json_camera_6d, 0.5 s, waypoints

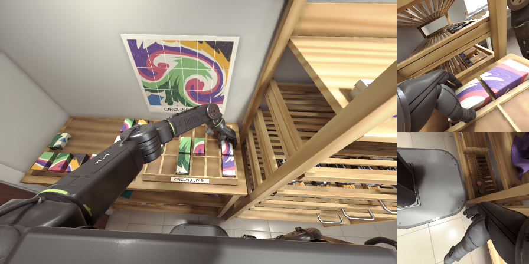R 217 627 750, 32 89 34, -43 -18 89, 81, tips 13 -10 103, 18 89 104, 3 90 105, -11 90 102, -24 88 86. L 135 69 689, -1 80 61, -100 -4 3, 33, tips 13 -8 105, 13 -70 105, 5 -38 53, -8 -35 47, -18 -35 42. Base. Camera 1489, 0 -60 -80
{"right": {"position": [0.217, 0.627, 0.750], "rotation": [-0.846, 0.428, -0.318, -0.426, -0.184, 0.886], "gripper": 0.081, "thumb": [0.013, -0.010, 0.103], "index": [0.018, 0.089, 0.104], "middle": [0.003, 0.090, 0.105], "ring": [-0.011, 0.090, 0.102], "little": [-0.024, 0.088, 0.086]}, "left": {"position": [0.135, 0.069, 0.689], "rotation": [-0.050, 0.604, -0.795, -0.999, -0.040, 0.032], "gripper": 0.033, "thumb": [0.013, -0.008, 0.105], "index": [0.013, -0.070, 0.105], "middle": [0.005, -0.038, 0.053], "ring": [-0.008, -0.035, 0.047], "little": [-0.018, -0.035, 0.042]}, "base": [0.000, 0.000, 0.000]}

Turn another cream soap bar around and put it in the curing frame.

{"right": {"position": [0.217, 0.627, 0.750], "rotation": [-0.846, 0.428, -0.318, -0.426, -0.183, 0.886], "gripper": 0.081, "thumb": [0.013, -0.010, 0.103], "index": [0.018, 0.089, 0.104], "middle": [0.003, 0.090, 0.105], "ring": [-0.011, 0.090, 0.102], "little": [-0.024, 0.088, 0.086]}, "left": {"position": [0.076, 0.043, 0.654], "rotation": [0.138, 0.621, -0.771, -0.990, 0.114, -0.086], "gripper": 0.035, "thumb": [0.013, -0.007, 0.105], "index": [0.013, -0.071, 0.105], "middle": [0.005, -0.038, 0.053], "ring": [-0.009, -0.035, 0.047], "little": [-0.018, -0.035, 0.043]}, "base": [0.000, 0.000, 0.000]}
